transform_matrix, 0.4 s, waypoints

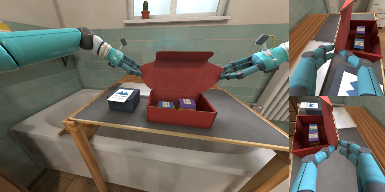R 606 -289 176, 39 73 -56, 92 -35 19, 10, tips 0 -14 145, 12 14 147, -12 13 147. L 643 60 174, 22 -80 -55, -97 -14 -18, 13, tips 0 15 145, 12 -15 146, -12 -15 146. Base. Head 4 27. Camera 199 6 280, 89 6 -46, 7 -100 0
right matrix: 0.059 0.920 0.388 0.606 0.591 -0.345 0.729 -0.289 0.804 0.186 -0.564 0.176; gripper: 0.010; thumb: 0.000 -0.014 0.145; index: 0.012 0.014 0.147; middle: -0.012 0.013 0.147
left matrix: -0.068 -0.973 0.222 0.643 -0.578 -0.143 -0.803 0.060 0.813 -0.184 -0.553 0.174; gripper: 0.013; thumb: 0.000 0.015 0.145; index: 0.012 -0.015 0.146; middle: -0.012 -0.015 0.146
base: 0.000 0.000 0.000
head: 0.068 0.476

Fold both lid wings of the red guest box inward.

right matrix: 0.055 0.921 0.387 0.608 0.594 -0.341 0.728 -0.274 0.803 0.190 -0.566 0.175; gripper: 0.000; thumb: 0.000 -0.008 0.145; index: 0.012 0.006 0.147; middle: -0.012 0.005 0.147
left matrix: -0.063 -0.974 0.218 0.641 -0.577 -0.142 -0.804 0.045 0.814 -0.177 -0.553 0.174; gripper: 0.001; thumb: 0.000 0.009 0.145; index: 0.012 -0.007 0.146; middle: -0.012 -0.009 0.146
